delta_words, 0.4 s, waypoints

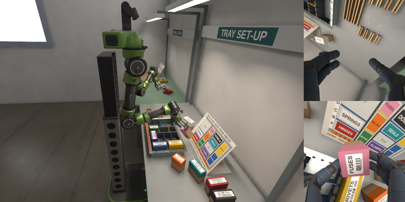R 276 736 992, 62 78 -9, 46 -45 -76, 49, tips 0 -33 145, 12 33 147, -12 33 147. L 98 657 1624, 39 84 -38, -29 50 82, 59, tips 0 39 145, 12 -38 147, -12 -38 146. Base. Camera 1791, 1 45 89, 100 -2 0

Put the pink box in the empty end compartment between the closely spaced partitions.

R left 35 down 4 away 87 tipaway 9 cw 17 tipleft 19 close 15t500519495i500484497m500484497 L tipaway 0 open 1t500500500i500500500m500500500 B500500500
